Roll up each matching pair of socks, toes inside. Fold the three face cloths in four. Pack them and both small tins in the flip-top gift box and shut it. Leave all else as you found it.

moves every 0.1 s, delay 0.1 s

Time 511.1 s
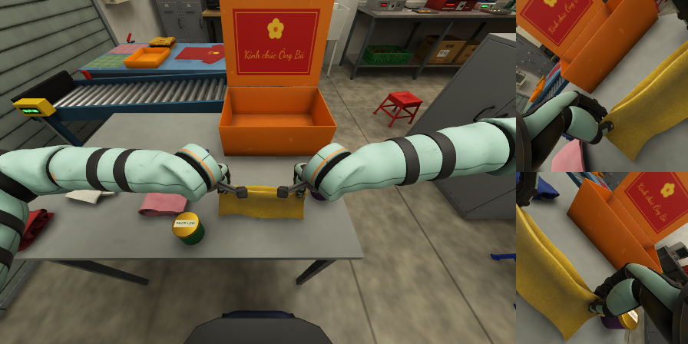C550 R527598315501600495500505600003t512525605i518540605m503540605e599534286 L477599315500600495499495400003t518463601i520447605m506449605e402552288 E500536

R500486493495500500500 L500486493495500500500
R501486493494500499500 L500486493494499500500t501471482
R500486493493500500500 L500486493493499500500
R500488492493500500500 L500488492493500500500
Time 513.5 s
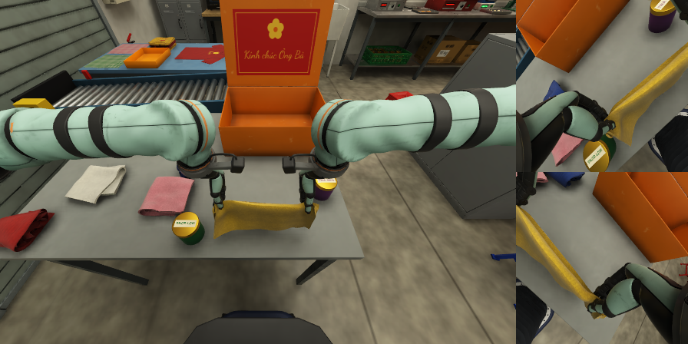C550 R527588298500586450500550586003t512524606i518539605m503539605e599525283 L476588298501586450499450414000t521464603i519448605m506456604e402539288 E500536

hold
hold
hold
Rm502486491
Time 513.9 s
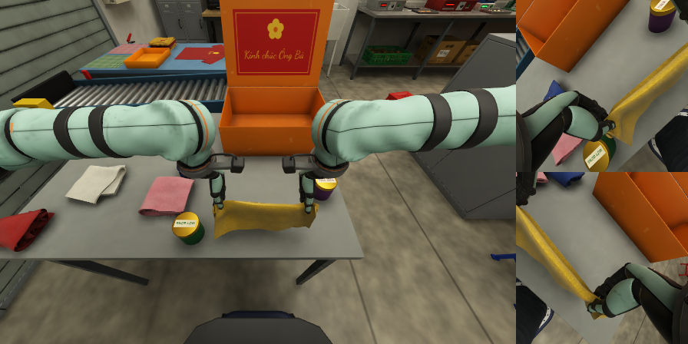C550 R527588298500586450500550586003t513524606i518539605m503539605e599525283 L476588298501586450499450414000t521464603i519448605m506456604e402539288 E500536

hold
hold
hold
hold
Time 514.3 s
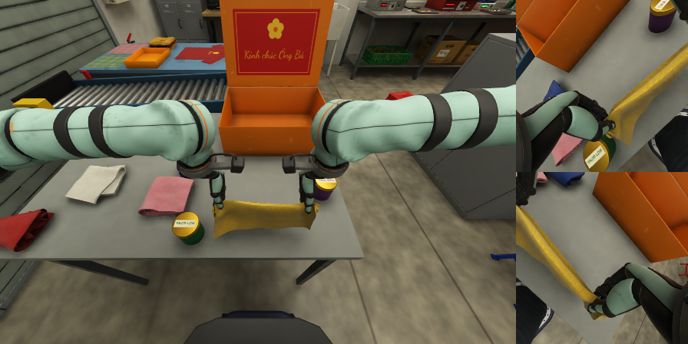C550 R527588298500586450500550586002t512524606i518539604m503538605e599525283 L476588298501586450499450414000t521464603i519448605m506456604e402539288 E500536

hold
hold
hold
hold
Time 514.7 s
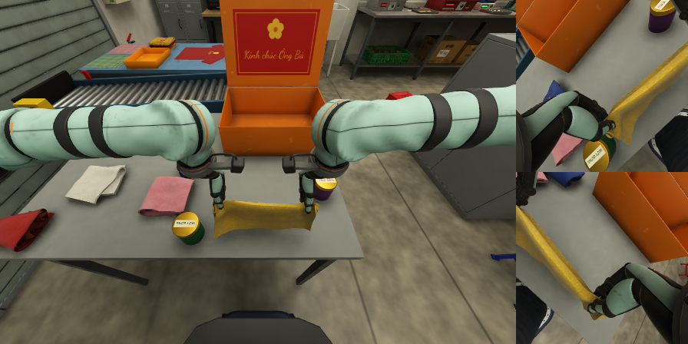C550 R527588298500586450500550586003t512524606i518539604m503538605e599525283 L476588298501586450499450414000t521464603i519448605m506456604e402539288 E500536

hold
hold
hold
hold
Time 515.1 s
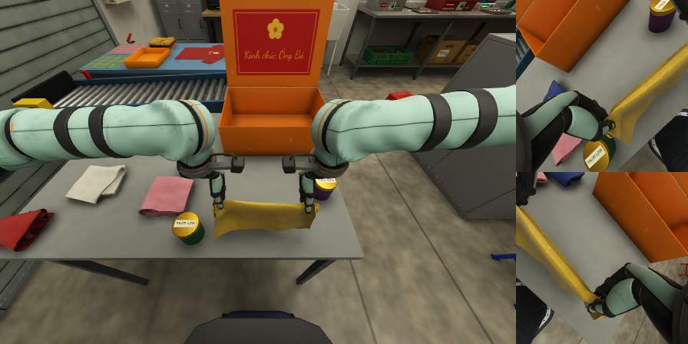C550 R527588298500586450500550586002t512524606i518539604m503538605e599525283 L476588298501586450499450414000t521464603i519448605m506456604e402539288 E500536

hold
hold
hold
hold
